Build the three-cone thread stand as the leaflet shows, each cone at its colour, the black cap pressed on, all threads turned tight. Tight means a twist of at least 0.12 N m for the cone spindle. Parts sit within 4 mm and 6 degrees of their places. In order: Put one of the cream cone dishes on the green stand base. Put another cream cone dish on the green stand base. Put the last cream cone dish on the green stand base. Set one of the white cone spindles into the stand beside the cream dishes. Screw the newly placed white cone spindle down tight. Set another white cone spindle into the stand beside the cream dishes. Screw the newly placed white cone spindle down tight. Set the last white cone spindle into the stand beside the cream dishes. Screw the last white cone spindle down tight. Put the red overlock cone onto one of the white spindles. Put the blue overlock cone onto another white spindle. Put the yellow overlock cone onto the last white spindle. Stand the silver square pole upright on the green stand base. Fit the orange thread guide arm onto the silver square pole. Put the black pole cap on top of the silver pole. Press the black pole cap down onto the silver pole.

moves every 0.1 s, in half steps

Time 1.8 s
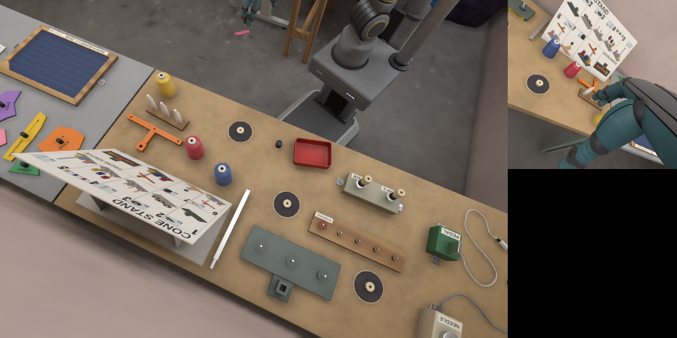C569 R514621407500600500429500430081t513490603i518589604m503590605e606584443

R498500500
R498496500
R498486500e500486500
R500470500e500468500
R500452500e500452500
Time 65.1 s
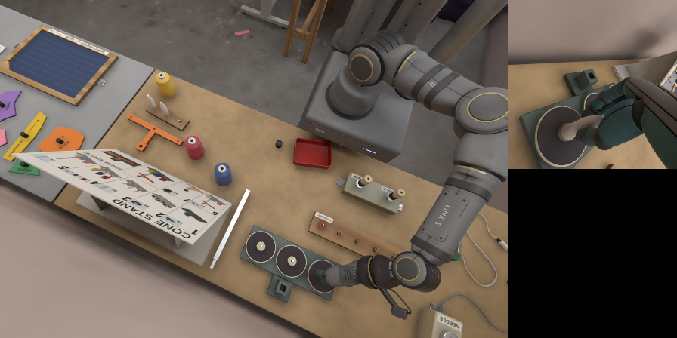C569 R556671243501600499400501509011t510525605i518550605m503548604e613596313

R502498500504614504500t505513497i499496499
R502498502504584502500
R502500502504550502500
R500500502502522500500
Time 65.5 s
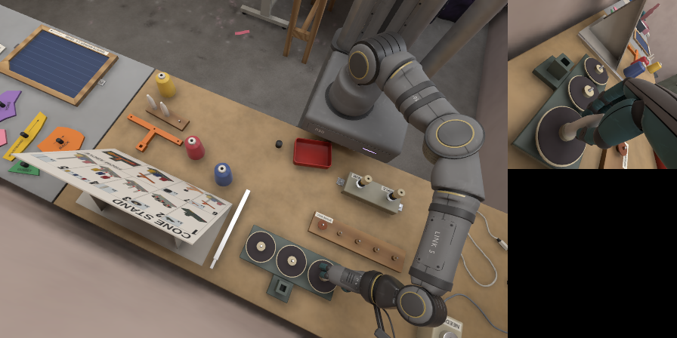C569 R557671243500600500413500550011t511526605i517551606m503549605e603607306

hold
R500498500i500494498
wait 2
Rt504509497i500495498
Rt501503500i500498500m500499500
Rt500499500i500501500m500501500
R500500500502496500500t500499500i500502500m500502500
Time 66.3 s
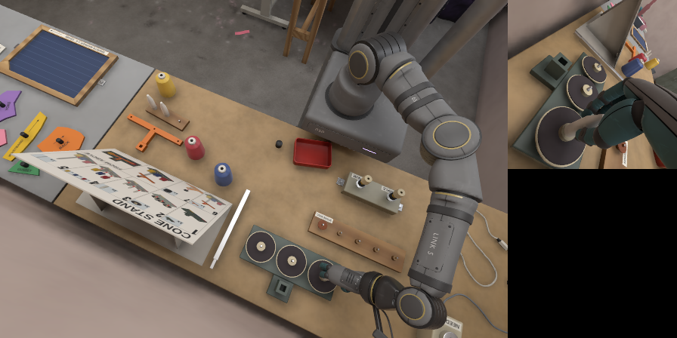C569 R557671243500600500415500553014t511524605i518552606m503550605e602607305

R500500500502494500500t500499500i500502500m500503500
R502500500502486500500t501498500i500503500m500503500
R500500500502466500500t501495499i500506500m500506500
R500500500500440500500m500506500
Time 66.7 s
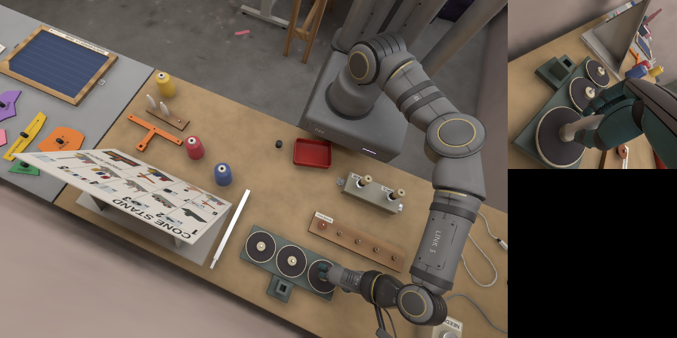C569 R557671243500600500410499544021t512522605i518556606m503554605e604606306

R500500500500408498500t501497500
R500498502500382500500t501499500i500501500
R500498504500368500500
R500500504500360500500t500501500
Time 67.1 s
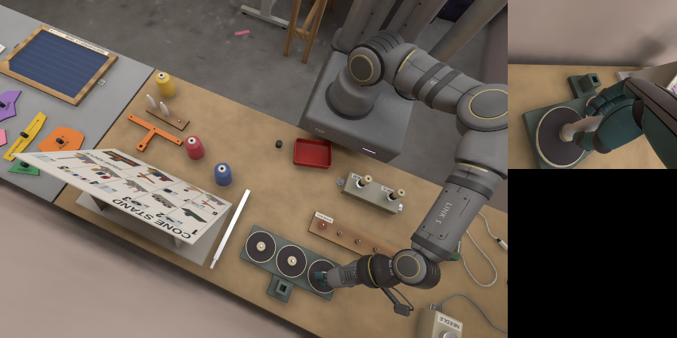C569 R557671243501600500402501482026t512520605i518558606m503558605e613595314

R497502506500358500500t500501500
R498502504500360500500
R500500502498374502500
R502494498496392502500
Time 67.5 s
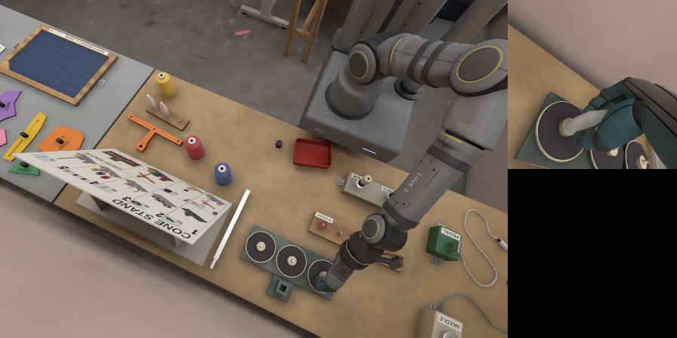C569 R557673244501600502440502420025t513520605i518558606m503558605e599576319

R502492496496404500500
R500490496496410500500
R497490494498412498500
R495488493496414498500e318520543
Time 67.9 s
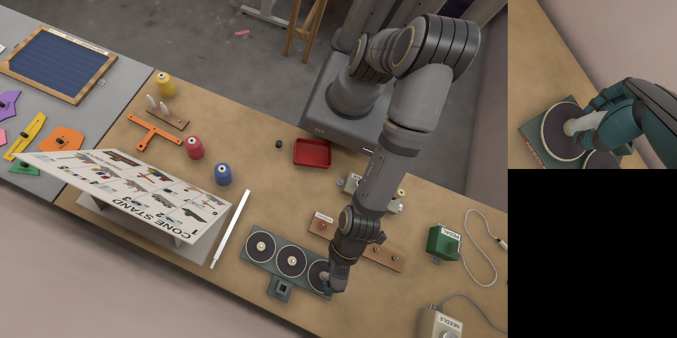C569 R558673244499600502481502402025t513521605i518558606m503558605e571570323

R495488493498406498500e322546544
R496490496498390496500e324578544
R492490495496374496500e340610533
R488488495497366494500
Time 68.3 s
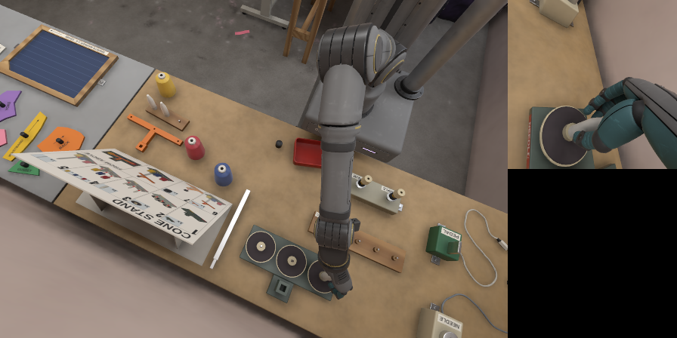C569 R558672243498600503539503408025t513521605i518558606m503558605e544579329

R488490497497362494500
R490494499499360494500
R492500503500366496500
R494502503500382498500
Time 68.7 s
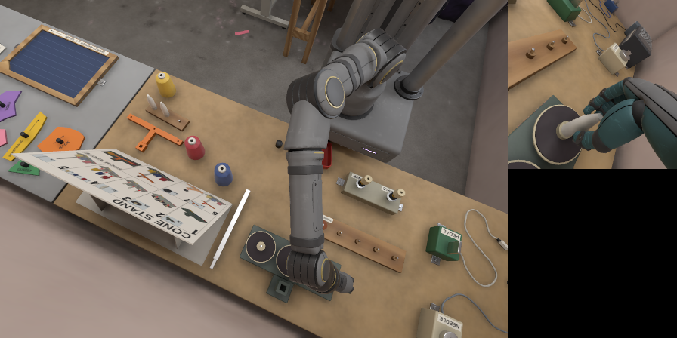C569 R557670242499600500595501469025t513521605i518558606m503558605e536599324

R497502506500412498500
R499502506502446498500
hold
hold
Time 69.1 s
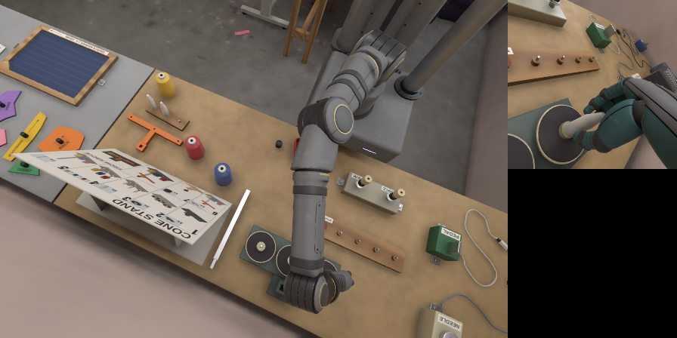C569 R557671243500600500600500499025t513521605i518558606m503558605e542608316

hold
hold
Rt500503500i500497500m501499501
R500498500500502500500t500505500i500494500m501493501
Rt500505500i500494500m500496500
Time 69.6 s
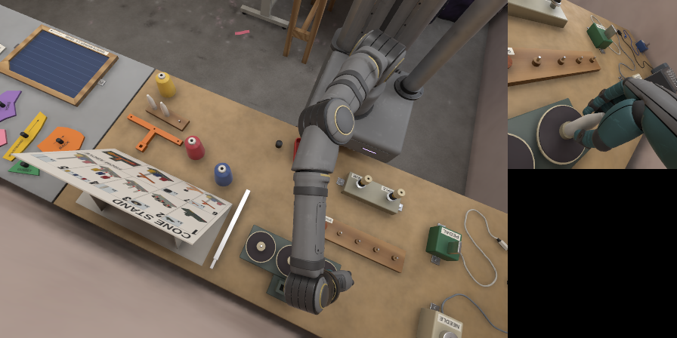C569 R557671243500600501600500500021t513523605i518556606m504556606e543609315

Rt500505500i500494500m500494500
Rt500505500i500495500m500495500
R498500500500504500500t500501499i500497499m500499499
R498500500500526500500t501505498i499495498m500500499
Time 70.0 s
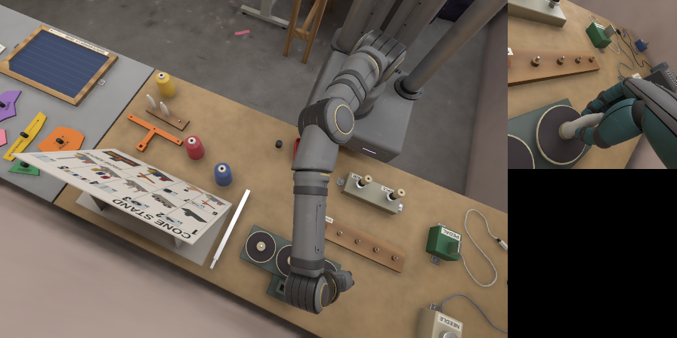C569 R557671243500600501600500498013t513525605i518552606m503551605e543608315

R498500500500556500500t501509497i499493497m500499499
R498498502498592500500
R500498502498620500500t501509497i499492497m500498499
R500498502498636500500t501509497
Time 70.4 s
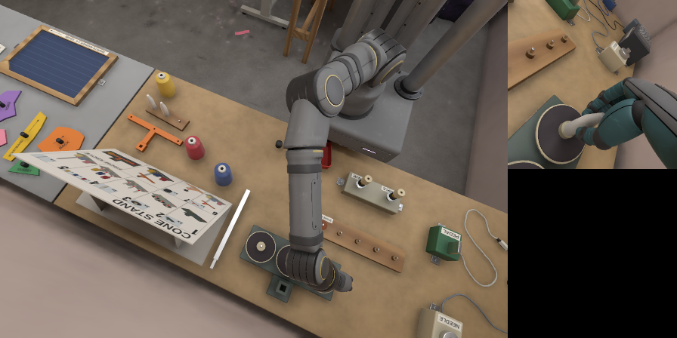C569 R557671243499600501591501459012t513526604i518552605m503550605e536599325

R502500502500644500500t501510497m500498499
R502502502500646498500m500499500
R500502504498642500500
R498500504498626500500
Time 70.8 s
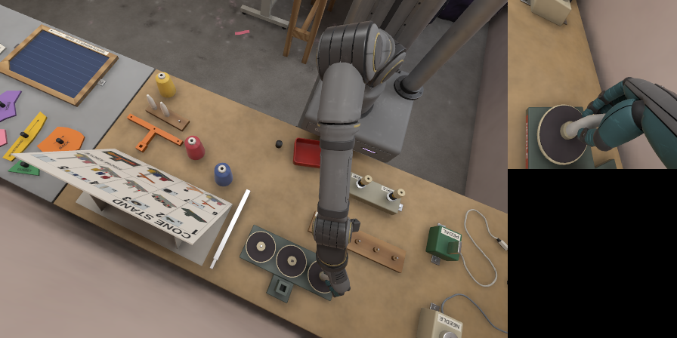C569 R557672243500600502525502403011t510527604i517551605m503550604e544579330

R498498502496608500500
R498498502496594500500t505509498i500492498m500497499
R498500502498588500500
R498498500500586502500
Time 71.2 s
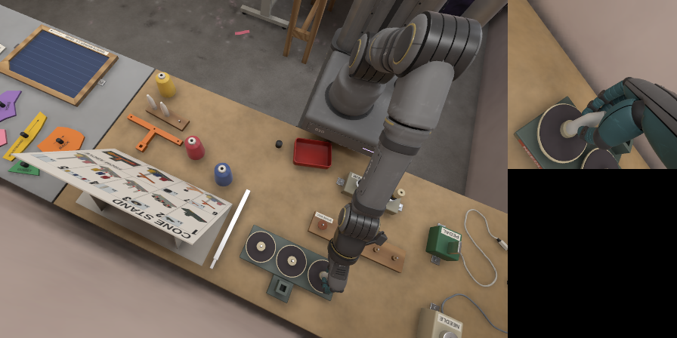C569 R557672244502600501472501404011t512529603i518553606m503551605e571569324

R500498498500586502500e686530471
R500498498500590504500
R498498498500606504500
R500496496500624504500e663616479
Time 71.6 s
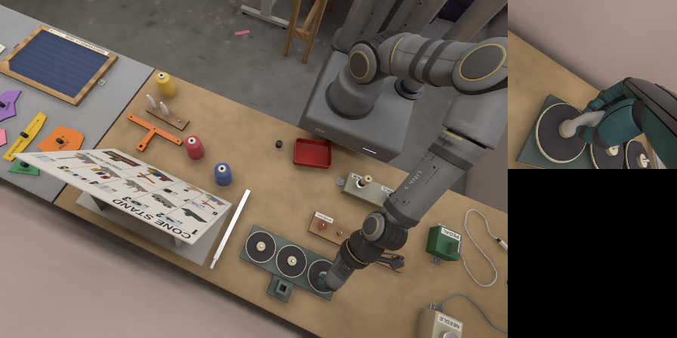C569 R557671244503600500426502432010t514527604i518552606m503549604e599575319

R502496496500636504500
R502496496499642506500
R504498496502644504500m500501500
R504498498502640504500
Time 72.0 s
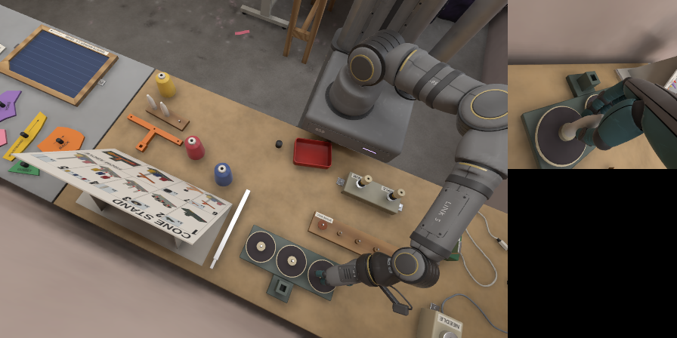C569 R557671243502600498400502504011t511526604i518550605m503549604e614595314

R504500498504626502500
R502500500504602502500
R502500502504566502500t505511497m501498499
hold
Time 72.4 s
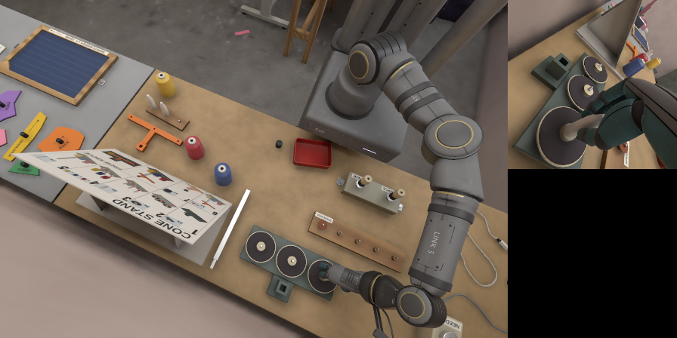C569 R557671243500600498415501553011t510526604i518550605m503550604e603607306

hold
hold
hold
Rt506510497i499493498
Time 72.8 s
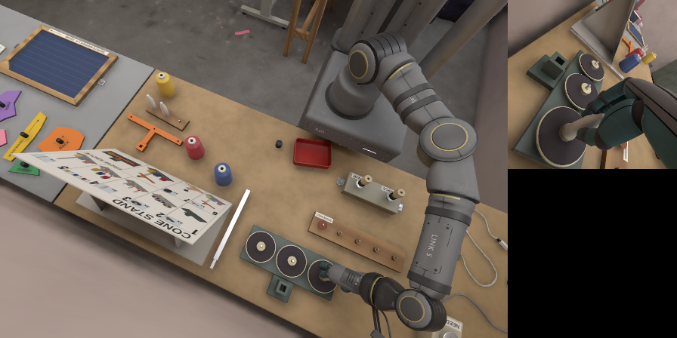C569 R557671243499600499418500558011t511526604i518550605m504550604e601609305

Rt503505499i500497499m500499500
Rt499500500i500500499m500501500
Rt499499500i500501500
R502500500502496498500t500498500i500501500m500502500
R502500500502494498500t500498500i500502500m500502500
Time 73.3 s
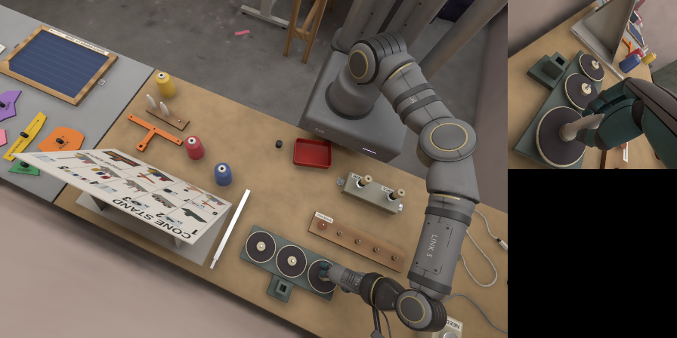C569 R557671243499600499418500557015t510525604i518553606m504551604e601609305

R502500500500488498500t500497500i500503500m500504500
R500500500500466500500t501496500i500506500m500506501
R500500500500440500500t502497500
R500498502500410500500i500503500
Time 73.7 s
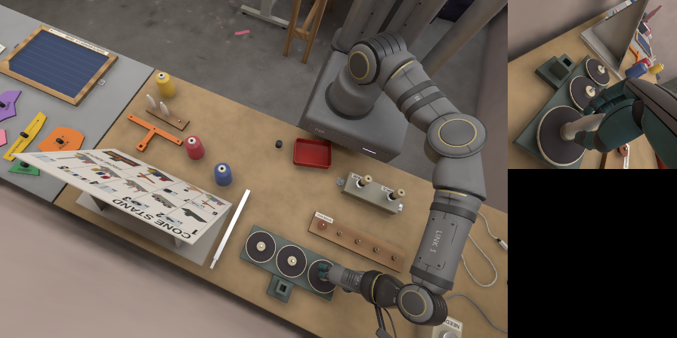C569 R557671243500600499410500544023t511521604i518558606m504557605e605606307

R500498504500386500500
R500498504500370502500
R500500504500362502500
R497502506502360502500
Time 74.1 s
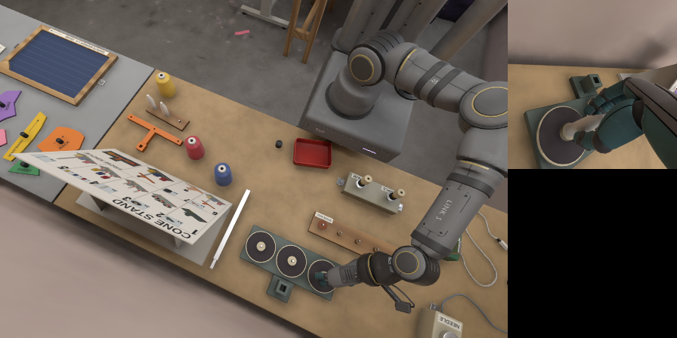C569 R557671243501600499402501479025t512521604i518558606m504558605e614592315

R497504506502362502500
R498500504500374502500
R500496500498390502500
R500492496496402500500
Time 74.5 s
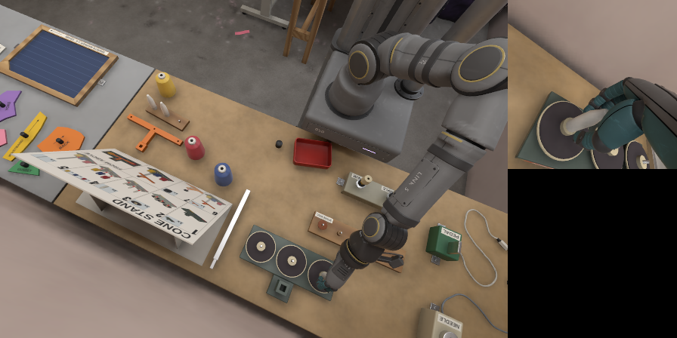C569 R557672244501600502434502424025t512521604i518558606m504558605e596574320

R500492496496410500500
R498490496496412500500
R496490496496414500500
R494490495498406498500e310536546
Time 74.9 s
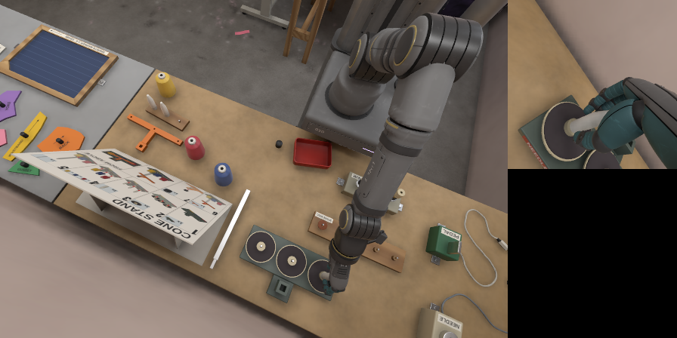C569 R558673244499600502486502401025t512521604i518558606m504558605e568570324

R495490493498390496500e308572548
R493488493498374496500
R491486493497364494500
R486488495497362494500
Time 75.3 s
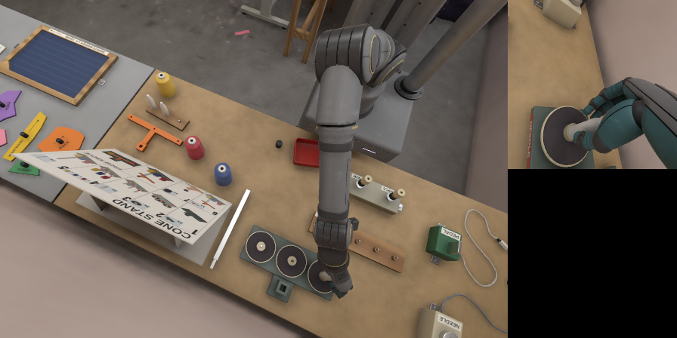C569 R558672243498600502550503413025t512521604i518558606m504558605e541582330

R486492499497362494500
R490498501498370496500
R494502503498386498500
R496502504500416498500
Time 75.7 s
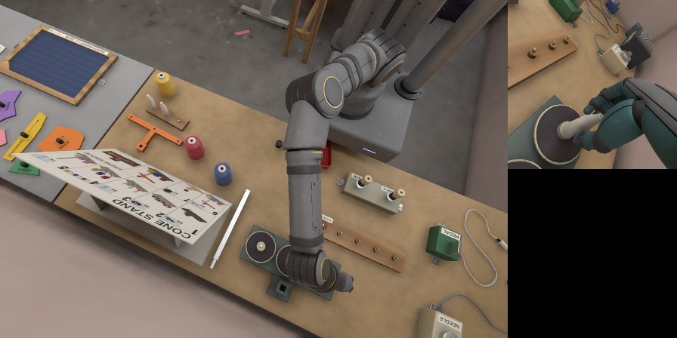C569 R557671243499600499595500469025t512521604i518558606m504558605e536601323

R498502504502450498500
hold
R500500502
R500500502500498500500
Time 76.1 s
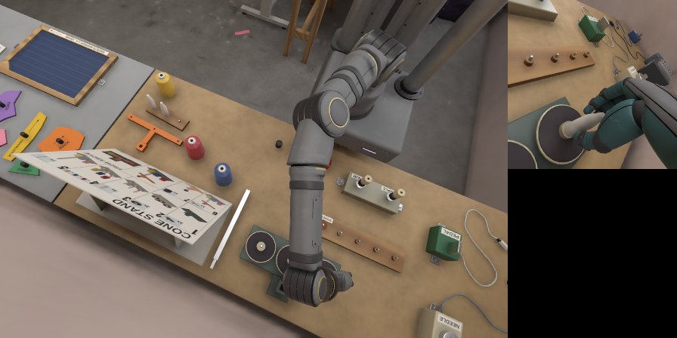C569 R557671243500600500600500490025t512521604i518558606m504558605e540607318

hold
hold
Rt501504500i500496500m500497500
Rt501506500i500494500m500495500
Ri500494500m500495500
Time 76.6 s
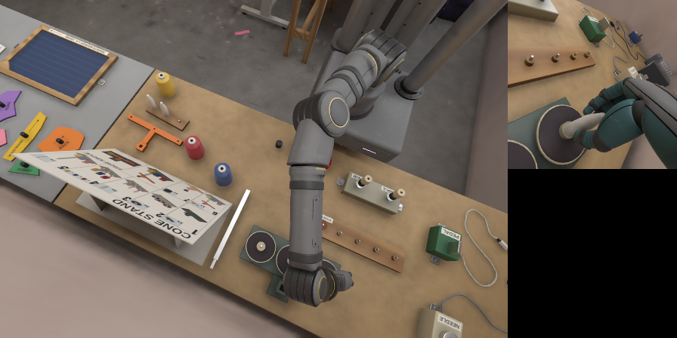C569 R557671243500600500600500490020t513523604i518556606m504556605e540606318

Rt500504500i500494500m500495500
Rt500499500i500495500m500495500
R500498500500506500500t500503499i500497499m500499499
R500498500500528500500t501507498i499495498m500499499
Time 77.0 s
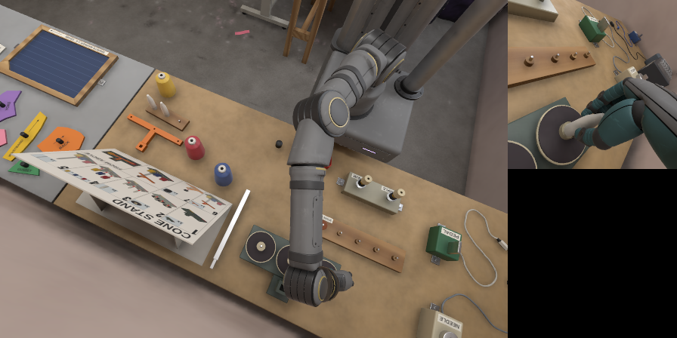C569 R557671243500600500599500490014t513525605i518552606m504551605e540606318

R498500500500556500500t501511497i499495498
R498498500500588500500t501510497i499494498
R500498500500614500500t501510497i500493497m500498499
R500498502498630500500t501508498i500494498m500499500
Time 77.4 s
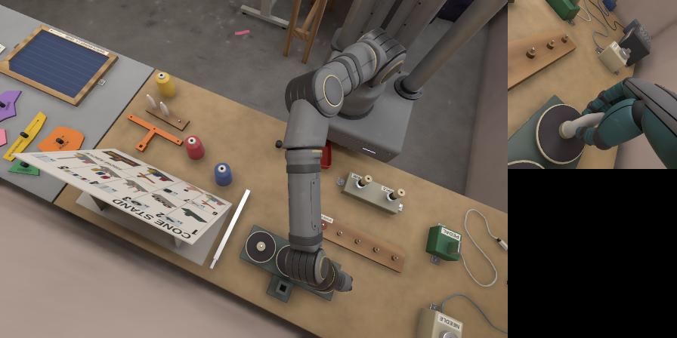C569 R557671243500600500591501459012t513527604i518552606m504551605e535597326

R502500502498638500500t501507499
R502502502498640500500t501508498
R502504504498638500500t502510497
R500502502498622500500t504511497i499494498m500498499
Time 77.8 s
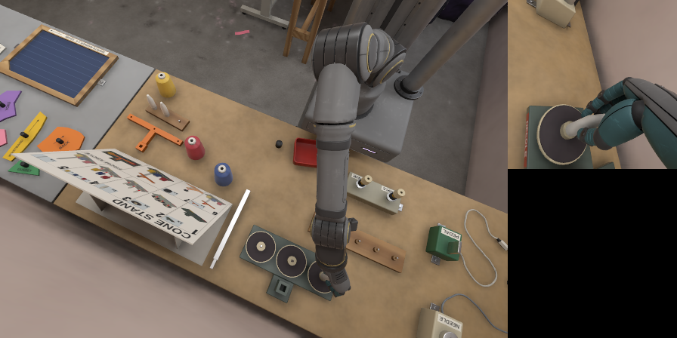C569 R557672243499600501529502404011t510527604i518551605m504551605e546577329

R498498502496606500500
R498498500498592500500t506509498i499493498m500496498
R498498500498588502500
R498498498500586502500
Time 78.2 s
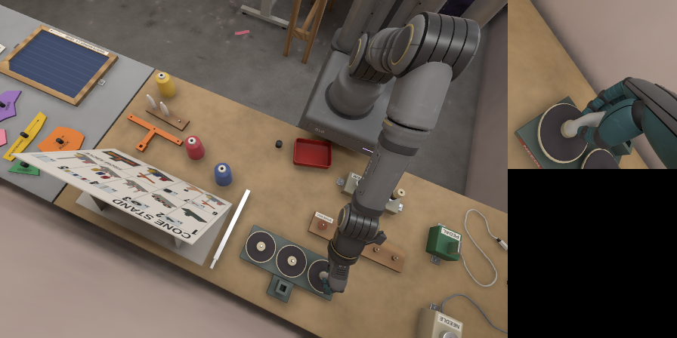C569 R557672244501600501473501404011t512529604i518553606m503551604e574569323

R498496498500588502500e690542476
R498498498500594504500
R498496498500610504500
R500494496499624506500
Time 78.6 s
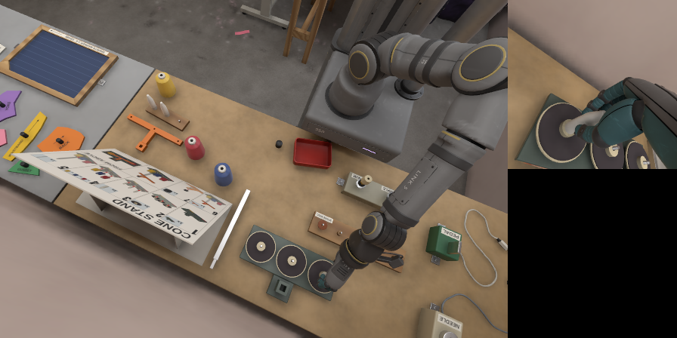C569 R557672244502600501428502430010t515528604i518553606m503549603e603578319

R503494494499634506500t499509497i499490497m500500501
R505496494499638506500
R504498496500640504500i499493498
R504498498502632504500
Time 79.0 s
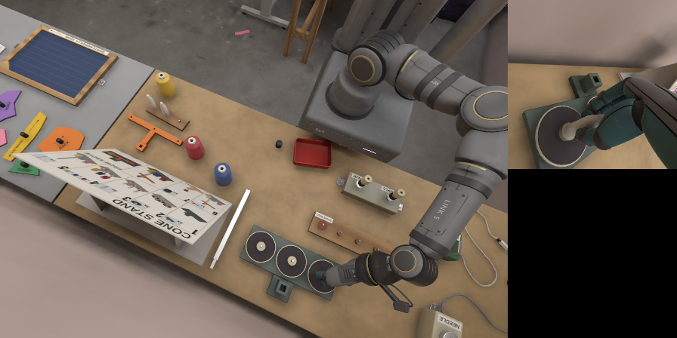C569 R557671243501600499400501499012t511525604i518550605m503549605e615599313

R504498500502616502500t504512497i499495499m500498499
R504498502504588502500
R502498502504552502500
R502500502504524500500
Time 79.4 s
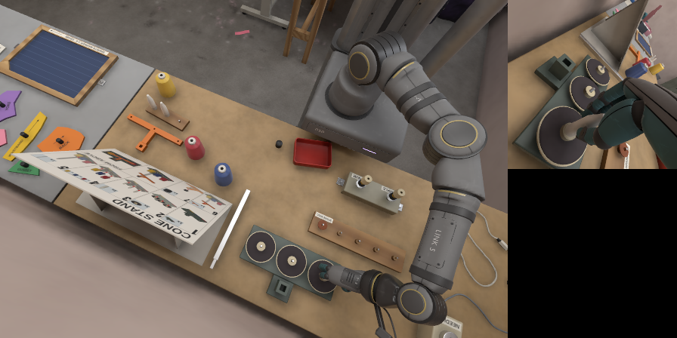C569 R557671243500600499413500548011t511527604i517551606m503550605e604609306

R502500502502508500500
hold
Rt504508498
Rt503505498i500496498m500498499
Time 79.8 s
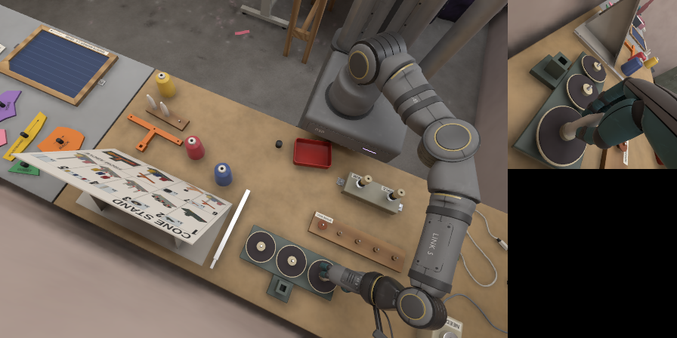C569 R557671243499600499416500554011t512527604i517552606m503550605e603610305

Rt501502500i500498500m500499500
R500498500t499500500i500501500m500501500
Rt499499500m500502500
Rt499498500i500501500m500502500
R500500500500496500500t500497500i500502500m500503500
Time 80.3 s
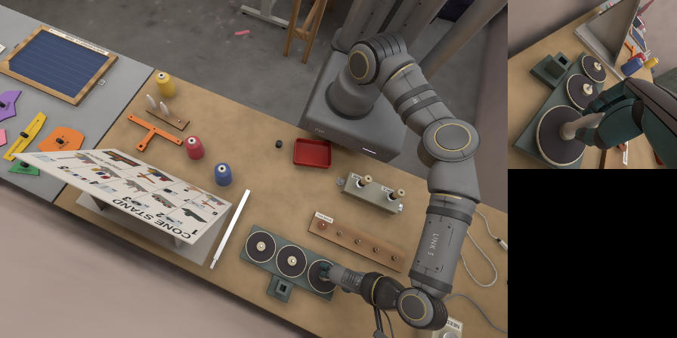C569 R557671243499600500416499554015t512525605i518554606m503552605e603610305

R498500502500490500500t500495500i500506499m500505500
R498500502500468500500i500507499m500505500
R498498502500442500500i500504499
R500498502500410500500t501499500i500501500
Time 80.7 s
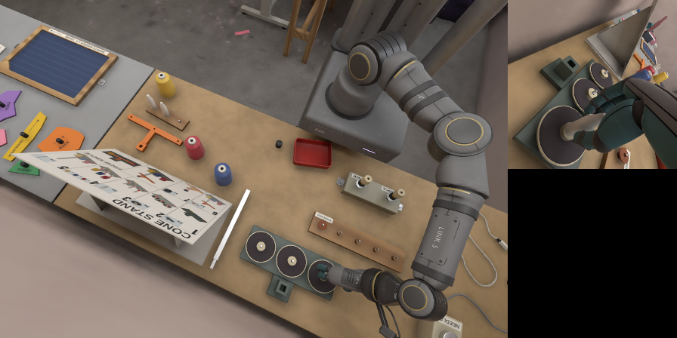C569 R557671243500600499407500536025t512521605i518560605m503557605e607607307

R500498502500384500500i500499500
R500498504502368500500m500501500
R498500504502360500500i500499500
R497502506502358500500
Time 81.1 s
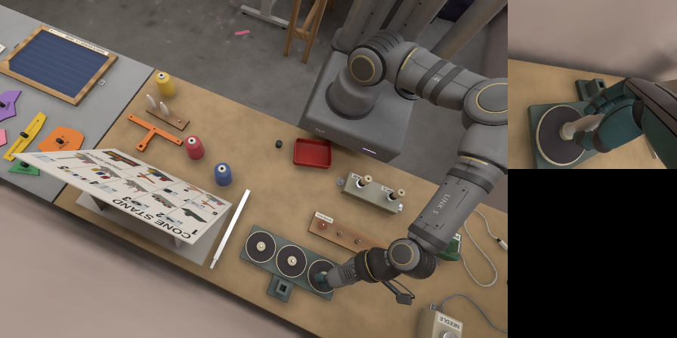C569 R557671243501600501406501465025t513520605i518559605m503558605e615593316

R497504506500358502500
R500500502498372502500
R500494498496390502500
R501490494496404502500
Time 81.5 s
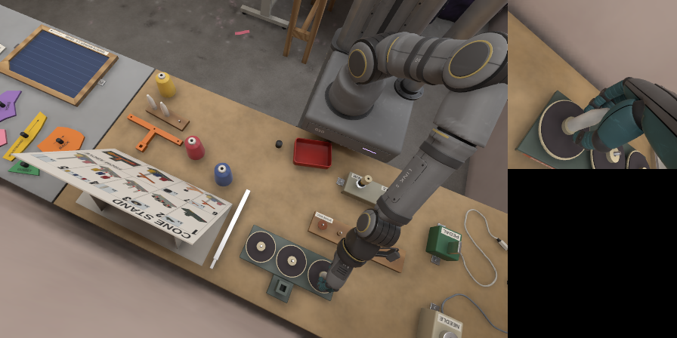C569 R557673244500600502450502413025t513520605i518558605m503558605e594574319

R499488494496410500500
R499488494496414500500
R497488494496414498500
R494488495496412498500e324538544
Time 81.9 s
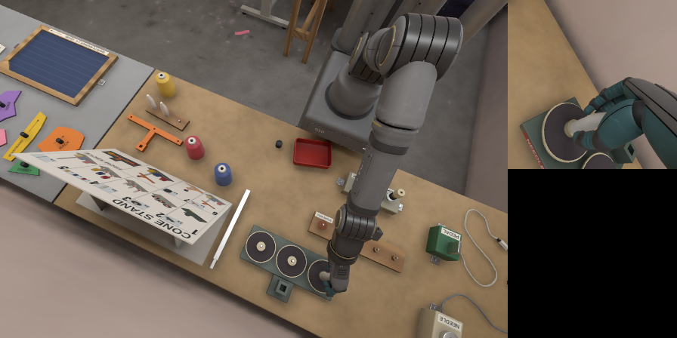C569 R558673244499600502497502400025t513520605i518558605m503558605e566570324

R494490495498396498500
R492490495498378496500
R490490495498366496500
R486490497496360496500
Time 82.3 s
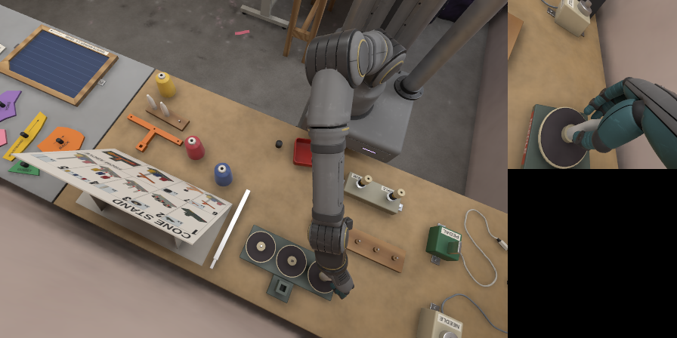C569 R558671243498600501560502420025t513520605i518558605m503558605e541583330

R486494499498358496500
R490500501500362496500
R494502503500376496500
R497504506502400498500
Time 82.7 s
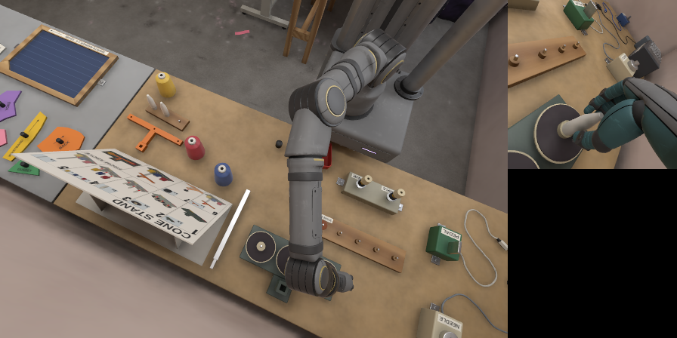C569 R557671243499600499598500481025t513520605i518558605m503558605e537602322

R499502506502436498500
R500500504502466500500
hold
hold
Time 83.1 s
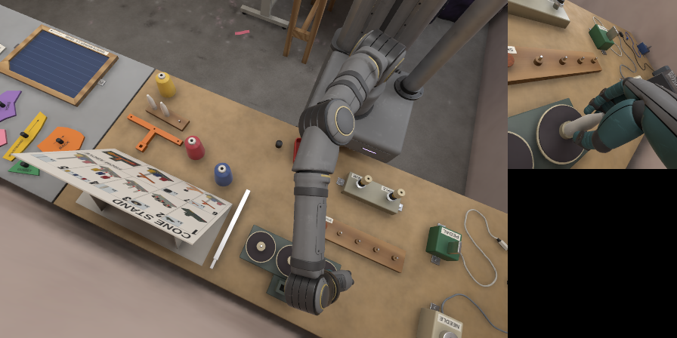C569 R557671243500600500600500503025t513520605i518558605m503558605e543609315

hold
R500500500t500501500i500499500
R500500500500502500500t500506500i500495500m500494500
Rm500490500
Rt500505500i500494500m500496500
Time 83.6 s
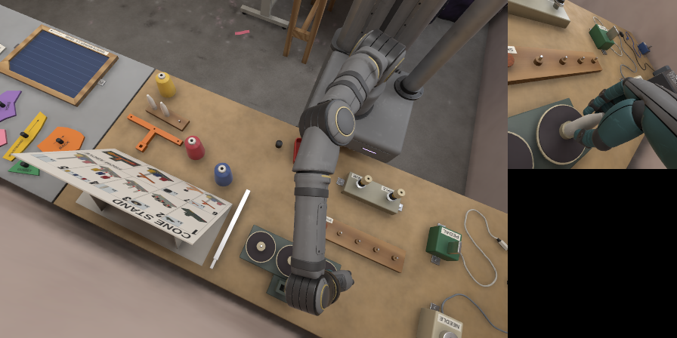C569 R557671243500600500600500502018t513524605i518555606m503554605e543609315

Rt500505500i500494500m500495500
Rt500502499i500498499m501500500
R500498500500504500500t500506498i500496498m501498499
R500500500500528500500t501510497i500494498m500498499
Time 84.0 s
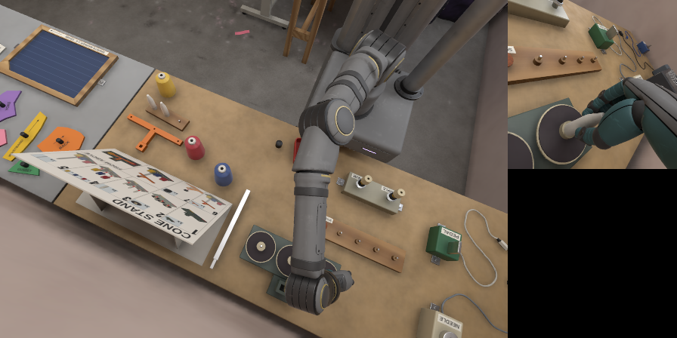C569 R557671243500600500600500501013t513526605i518552605m504551605e543609315

R500498500500558500500t501511497i500494498m500498499
R500498502498594500500t501511497i499494498m500498499
R500498502498620500500t501511497i499493498
R500498502500638500500m500498500
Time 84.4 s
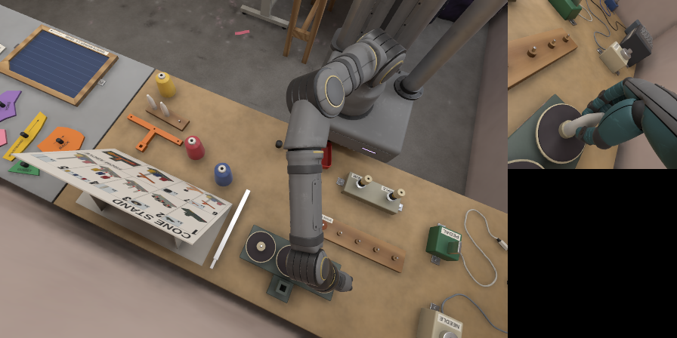C569 R557671243499600500587501452011t512527604i518552605m504549604e536599324

R502500502500644498500t501510497i500494498m500499500
R502502502500646498500t502511497i500493498
R502504504498642500500
R500502504498626500500t504511497i499495499
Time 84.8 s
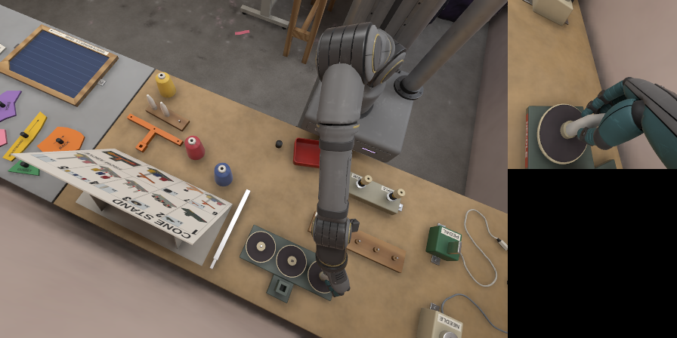C569 R557672243499600502526502404011t510527604i518551605m503550604e544579329

R500500502496608500500t505511497m500498500
R500500502498596500500
R500500500498590502500t506509498i499492498m500496499
R500500500500588502500
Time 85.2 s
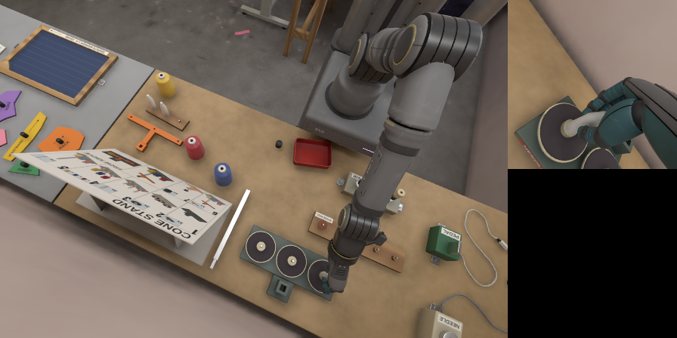C569 R557672244501600501478502402010t511529604i518553606m503550605e571569323

R500498498500586502500e686532471
R500498498500586502500
R500496496500586504500
R502496496500582504500e634580486
